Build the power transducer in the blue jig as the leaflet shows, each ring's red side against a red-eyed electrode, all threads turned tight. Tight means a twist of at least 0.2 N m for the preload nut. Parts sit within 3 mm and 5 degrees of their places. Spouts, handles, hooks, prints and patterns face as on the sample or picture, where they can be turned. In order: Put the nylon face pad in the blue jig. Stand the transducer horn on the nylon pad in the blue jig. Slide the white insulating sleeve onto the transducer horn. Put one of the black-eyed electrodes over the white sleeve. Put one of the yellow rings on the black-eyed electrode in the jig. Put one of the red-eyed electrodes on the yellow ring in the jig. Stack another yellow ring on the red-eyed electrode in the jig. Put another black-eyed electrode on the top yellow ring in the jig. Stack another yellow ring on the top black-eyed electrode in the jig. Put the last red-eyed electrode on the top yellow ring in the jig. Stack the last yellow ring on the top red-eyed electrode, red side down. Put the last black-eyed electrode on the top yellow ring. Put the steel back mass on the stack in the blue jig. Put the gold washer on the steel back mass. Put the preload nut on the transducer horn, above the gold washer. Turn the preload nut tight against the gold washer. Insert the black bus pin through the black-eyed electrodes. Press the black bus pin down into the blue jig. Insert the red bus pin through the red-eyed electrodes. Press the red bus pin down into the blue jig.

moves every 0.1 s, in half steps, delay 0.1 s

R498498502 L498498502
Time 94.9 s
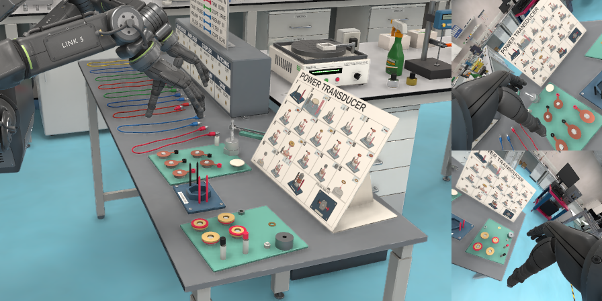C525 R479607519500600500598500519081t513490603i518589604m503590605r489590602l476588586e397579470 L479628631500600500402500482080t513510603i518411604m503410605r489410602l476412586e401580680

hold
Li501500500r500509501l500502501
Lm501500500r500536496l502520506
L496500500i502500500m502500500r502554473l505545497
Lr502545457l506552474
Lr502522461l504534460
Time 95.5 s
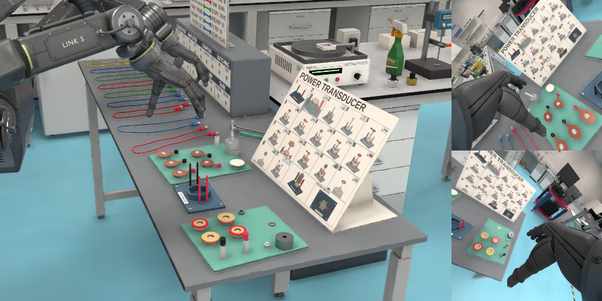C525 R479607519500600500598500519081t513490603i518589604m503590605r489590602l476588586e397579470 L479628631500600500402500482080t513510603i519411604m504410605r489445598l478433591e401580680

Lr501504479l502512467
Ll500501487
Ll501500498
Lr500499497l500499498
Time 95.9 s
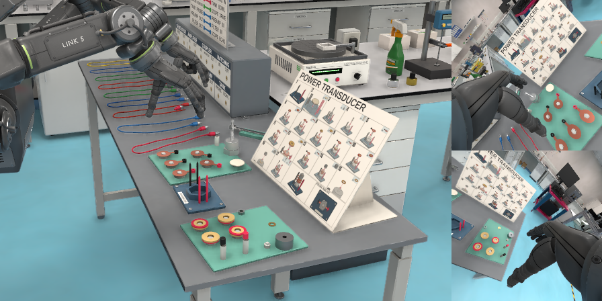C525 R479607519500600500598500519081t513490603i518589604m503590605r489590602l476588586e397579470 L478628631500600500402500482080t513511603i520411604m505410605r492467559l482468552e401580680

Ri501500500r500491501l500498501
Rm501500500r500464495l502480506 Lr500500498
Ri502500500m502500500r502446473l505455497 Lr500500499l500500499
Rr502455456l506448474
Rl504466460
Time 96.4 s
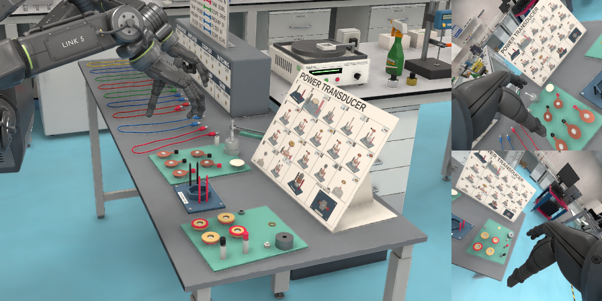C525 R479607519500600500598500519081t513490603i519589604m504590605r489555597l478567591e397579470 L478628631500600500402500482080t513511603i520411604m505410605r492466556l482467550e401580680

Rr501496480l502488467
Rl500499487
Rr500501496l500500496
R496494500r500501496l500501498 L498494502
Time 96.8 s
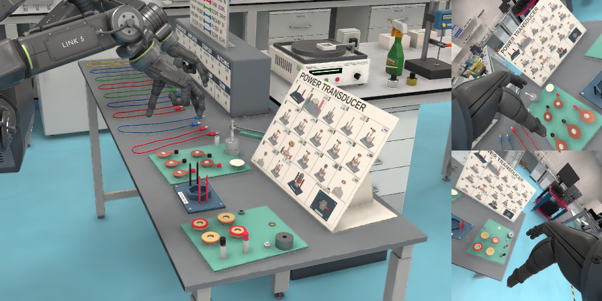C525 R479607519500600500598500519081t513489603i520589604m505590605r492533559l482532552e397579470 L478628631500600500402500482080t513511603i520411604m505410605r492466556l482467550e401580680

R496484500r500500498l501500499e502484500 L498482502e502486500
R496466500r500500499l500500499e502466500 L498466502e502468500
R496448502e502448502 L498448502e502450500
R496432502e502438504 L496434500e500440498
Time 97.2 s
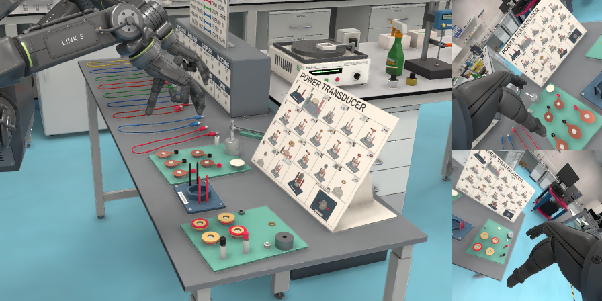C525 R479605519500600500598500519081t513489603i520589604m505590605r492533556l482532551e397577470 L479626631500600500402500482080t513511603i520411604m505410605r492466556l482467550e401579680

R496428502e502436504 L496430500e500438498
R498430502e502436504 L496430500e500438498
R498436502e502438502 L498436502e502442498
R498438500e502440502 L498438502e502442500
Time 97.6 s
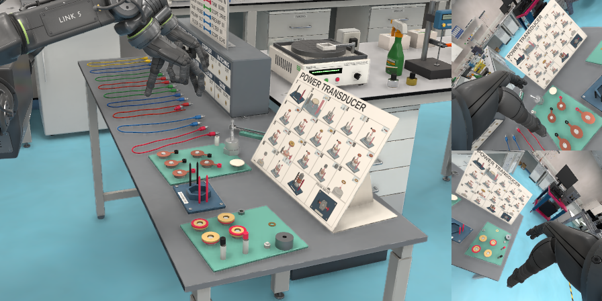C525 R479593519500600500598500519081t513489603i520589604m505590605r492534556l482532550e397565471 L478614631500600500402500482080t513511603i520411604m505410605r492466556l482467550e401567680

R498440500e502440502 L498440502e502442500
R496440500e502440500 L498440502e502442500
R496440502e502440500 L498442500e502442500
R496446502e502442500 L498448500e504442500
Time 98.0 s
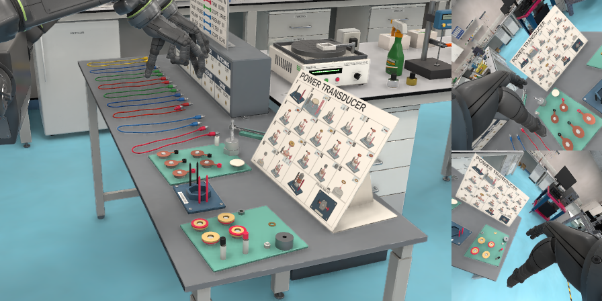C525 R479585519500600500598500519081t513489603i520589604m505590605r492534556l482532550e396559471 L479606631500600500402500482080t513511603i520411604m505410605r492466556l482467550e401560680

R498460502e502452498 L496460500e504452500
hold
hold
L498496502
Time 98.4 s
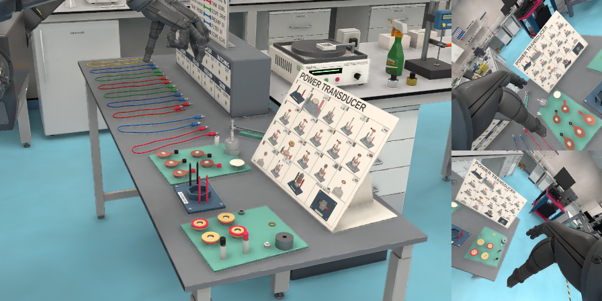C525 R479579519500600500598500519081t513489603i520589604m505590605r492534556l482532550e397551470 L479600631500600500402500482080t513511603i520411604m505410605r492466556l482467550e401552680

hold
hold
hold
L504502502t500496501i500507501m500504500
L514510500500504500500t500490501i500513501m500510500
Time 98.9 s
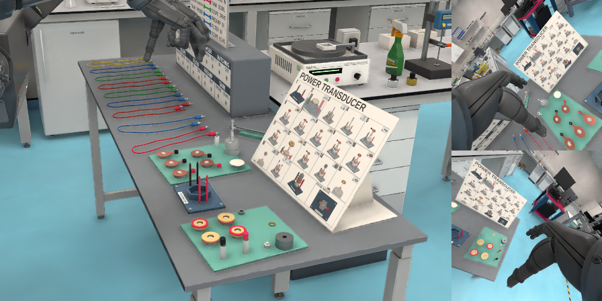C525 R479578519500600500598500519081t513489603i520589604m505590605r492534556l482532550e397550470 L479599631500600500402500482080t513511603i520411604m505411605r492466556l482467550e401552680

L542530501500510500500t500489501i500514501m500512500
L572552500500518500500t500487500i500510500m500512500
L608578501498524498500t500495500i500504500m500505500e571558470
L632598500498530498500t500495500i500502500m500505500e585576458
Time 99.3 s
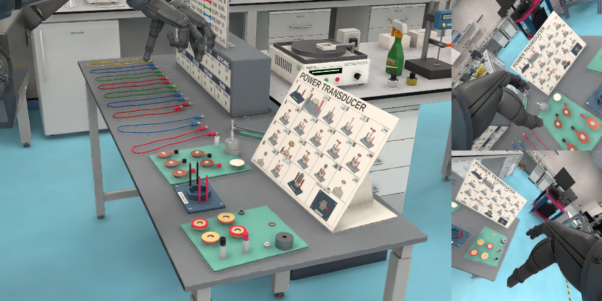C525 R479578519500600500598500519081t513489603i520589604m505590605r492534556l482532550e397550470 L488606631499600500401499489058t513496604i520427606m505425605r492466556l482467550e407557678

L638612500498530498500t500490500i500505500m500505500r500500499e589590451
L628618500500528498500t500498500i500501500m500502500r499500500e586598446
L596620501500522496500t500492500i500504500m500504500r500500499e567592456
L564620502500516496500t500503500i500498500m500499500r500500501e549584467
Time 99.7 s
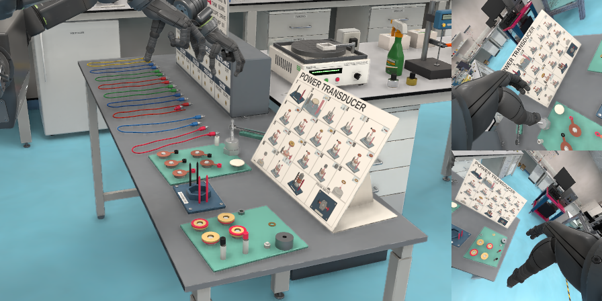C525 R479578519500600500598500519081t513489603i520589604m505590605r492534556l482532550e397550470 L507621630498600500400498503050t513491605i520430606m505428605r491466555l482467550e418567672

L532618503e533570481
L512618504
L502620502
L498620500
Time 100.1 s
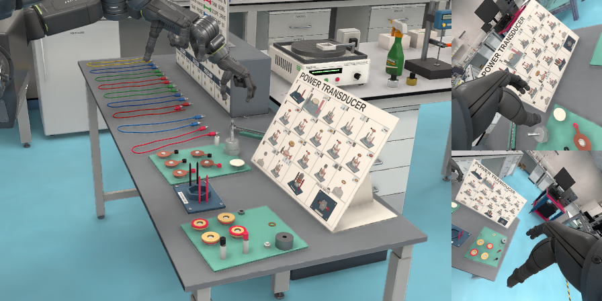C525 R479578519500600500598500519081t513489603i520589604m505590605r492534556l482532550e396550470 L513639630499600500400499508052t513493605i520428606m505427605r492466556l482467550e424578668

L498620502
L498618502e515560482
L496616502
L496614500
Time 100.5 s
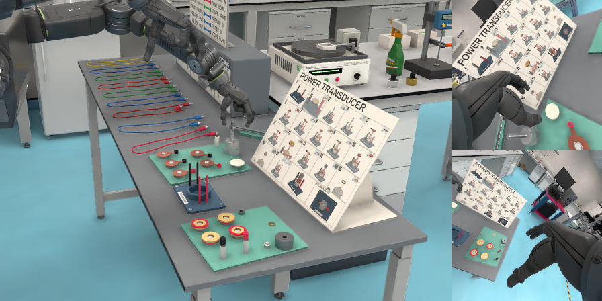C525 R479578519500600500598500519081t513489603i520589604m505590605r492534556l482532550e396550470 L513658630500600500400500508053t513493605i520428606m505427605r492466556l482467550e426588667

L496604500
L496590502
R496498502 L496564502
L496540502
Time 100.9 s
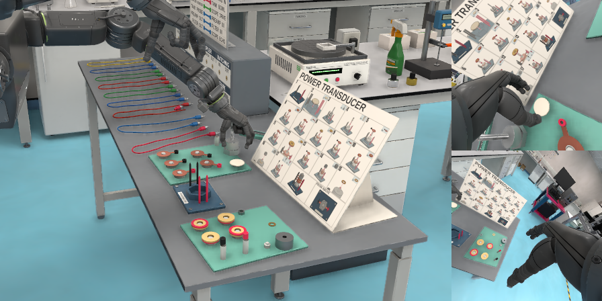C525 R479578519500600500598500519081t513489603i520589604m505590605r492534556l482532550e396550470 L513674630500600500400500508053t513493605i520428606m505427605r492466556l482467550e428597664

L496520502
hold
hold
hold
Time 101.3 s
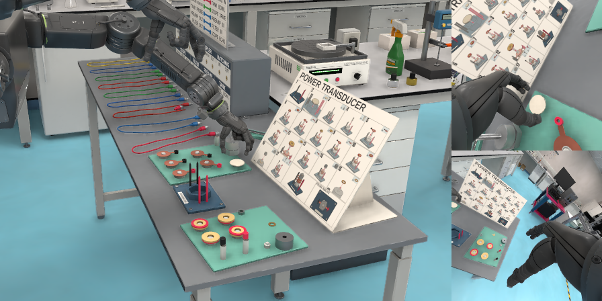C525 R479578519500600500598500519081t513489603i520589604m505590605r492534556l482532550e396550470 L513678630500600500400500508053t513493605i520428606m505427605r492466556l482467550e428601663

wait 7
L494498502
L494496502
hold
hold
hold
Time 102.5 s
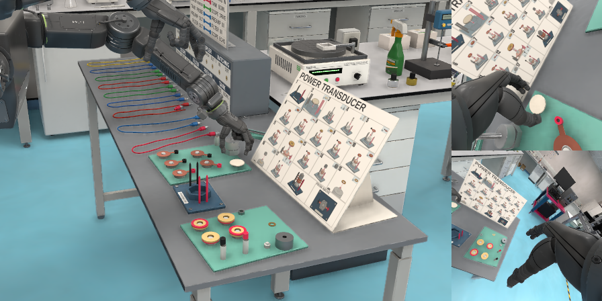C525 R479578519500600500598500519081t513489603i520589604m505590605r492534556l482532550e396550470 L513678630500600500400500508053t513493605i520428606m505427605r492466556l482467550e428601663

L496504498
L496512496
L496526496
L496536498e505522482
L496534500
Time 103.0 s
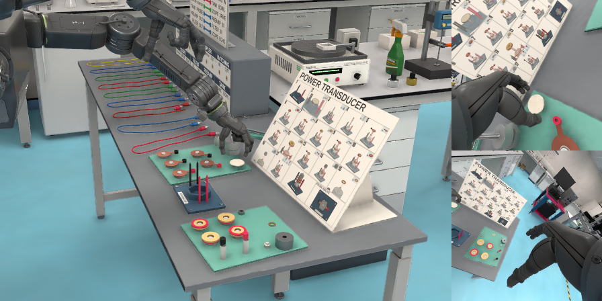C525 R479578519500600500598500519081t513489603i520589604m505590605r492534556l482532550e396550470 L512679630500600500400500508053t513493605i520428606m505427605r492466556l482467550e428602662

L496528500
hold
hold
hold
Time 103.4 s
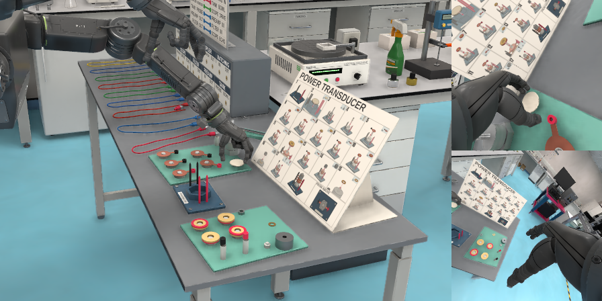C525 R479578519500600500598500519081t513489603i520589604m505590605r492534556l482532550e396551470 L512684630500600500400500508053t513493605i520428606m505427605r492466556l482467550e429604660

hold
Lt500497500i500502500m500503500
Lt500492500i500508500m500508500
Lt500498500i500500499m500501500r500500499
Lt500494500i500502500m500503500l500500499
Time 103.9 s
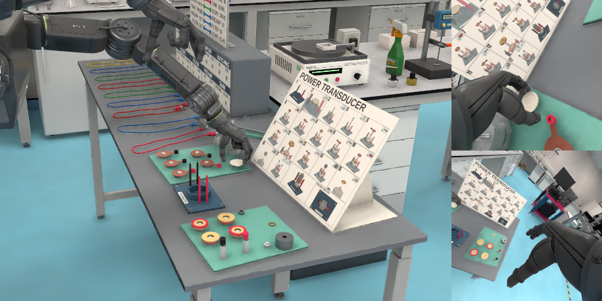C525 R479578519500600500598500519081t513489603i520589604m505590605r492534556l482532550e396551470 L512684630500600500400500508044t513489605i520432606m505432605r492466556l482467550e429605660

Lt500497500i500503500m500504500l501500500
Lt500496500
Lt500496500i500505500m500505500l500500501
Lt500498500i500501500m500501500
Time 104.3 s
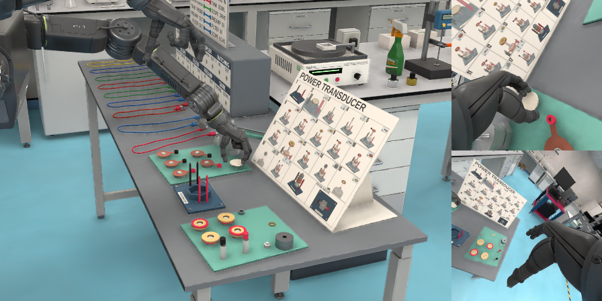C525 R479578519500600500598500519081t513489603i520589604m505590605r492534556l482532550e396551470 L512684630500600500400500508037t513486605i520435605m505436605r492466555l482467550e429604660

Lt500493499i500503499m500503499r500500499l500500499
Lt500499500i500501500m500501500r500500501l501500500
Lt500495499i500504499m500503499r500500499l500500499
L496488502t500502500i500501500m500500501r500500501l500500501
L496472500
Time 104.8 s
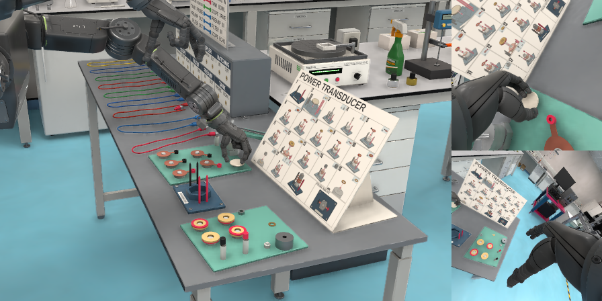C525 R479578519500600500598500519081t513489603i520589604m505590605r492534556l482532550e396551470 L512684630500600500400500508029t513481604i520439605m505439605r492466555l482467550e429604660

L494438496
L488406484500502500500
L471384457500506500500e493414520
L454378425500510500500
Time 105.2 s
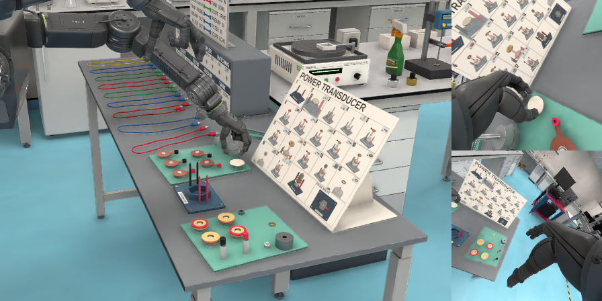C525 R479578519500600500598500519081t513489603i520589604m505590605r492534556l482532550e396551470 L512675628500600500400500508032t513483604i520439605m505438606r492466556l482467550e429600663

L435398392500514500500
L422428370500518500500m500500499
L414460354500520502500
L412480349500522502500
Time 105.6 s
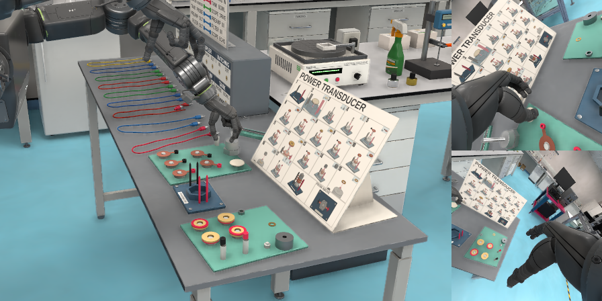C525 R479578519500600500598500519081t513489603i520589604m505590605r492534556l482532550e396551470 L503660612501600500401501515032t513483604i520439605m505438605r492466556l482467550e428587664

L416492358500520502500e517506454
L427496376500518500500
L445498410498514500500
L464498441
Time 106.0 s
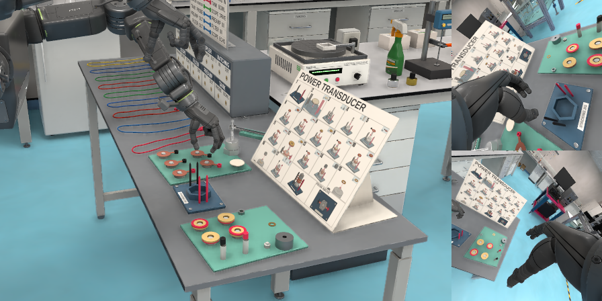C525 R479578519500600500598500519081t513489603i520589604m505590605r492534556l482532550e396550470 L490659589500600501404500526032t513483604i520439605m505438605r492466556l482467550e431586656

L479500471
hold
hold
hold
